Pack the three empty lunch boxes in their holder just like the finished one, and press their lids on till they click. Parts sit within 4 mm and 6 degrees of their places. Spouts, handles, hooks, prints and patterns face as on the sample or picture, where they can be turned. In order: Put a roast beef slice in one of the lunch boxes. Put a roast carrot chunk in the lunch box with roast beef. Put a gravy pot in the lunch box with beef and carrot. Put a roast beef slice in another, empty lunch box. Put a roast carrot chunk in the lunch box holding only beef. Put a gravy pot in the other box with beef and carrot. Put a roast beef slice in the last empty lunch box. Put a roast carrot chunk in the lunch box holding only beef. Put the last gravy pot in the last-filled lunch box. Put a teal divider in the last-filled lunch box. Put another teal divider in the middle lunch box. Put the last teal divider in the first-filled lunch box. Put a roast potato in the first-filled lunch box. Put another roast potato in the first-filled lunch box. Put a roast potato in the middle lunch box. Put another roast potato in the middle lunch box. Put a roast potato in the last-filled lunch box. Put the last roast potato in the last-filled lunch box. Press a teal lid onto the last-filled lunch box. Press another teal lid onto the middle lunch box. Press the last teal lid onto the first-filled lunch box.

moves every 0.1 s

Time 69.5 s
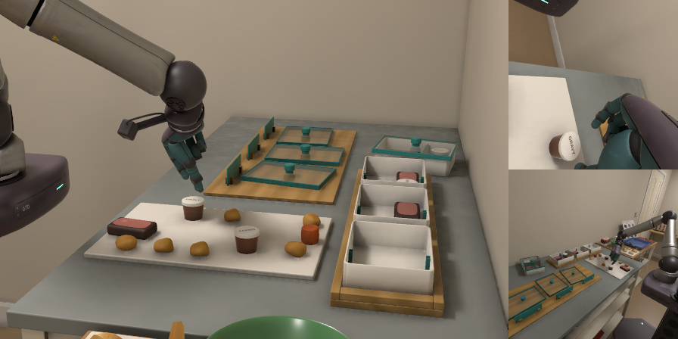C518 R469599548529594518456497590033t515513624i515580625m507544574r490540566l479539559e397504495

R499521500
R499523500t500505500i500495500
R499520500
R498515501t500505500
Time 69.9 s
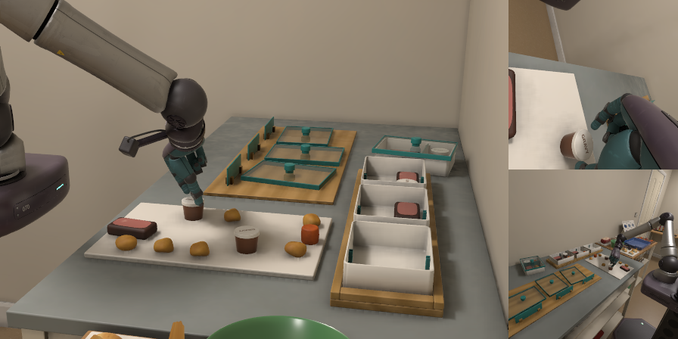C518 R469605548529594518456496590030t515515624i515577625m507544574r490540566l479539559e401508493

R498509500t500504500i500496500
R499504500t500504500i500496500
Rt500504500
Rt500501500i500499500
Rt500505499i501495499m500500498r500500498l500501498
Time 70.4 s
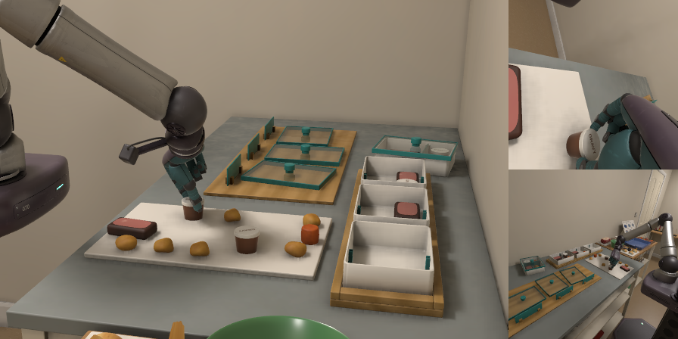C518 R469609548529594518456497590024t515520625i515574625m507544574r490540566l479539559e402509492

Ri501494499m500500497r500500497l501500497
Rt500506499i500493499m500500497
Rm500500497r500500497l501500498
R499494500m500500497r500500497l500500498
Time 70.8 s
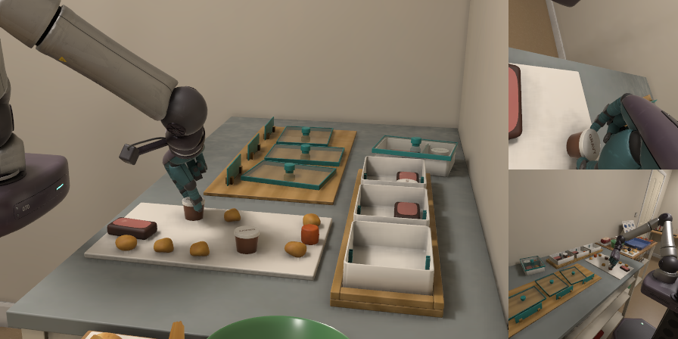C518 R469609548529594518456497590023t515520624i515573625m507544570r490540562l479539556e402509492

R500483500m500500497l500500498
R504475499500502500500
R510472498500505500500m500500497r500501498l500501498
R521476495500510500500
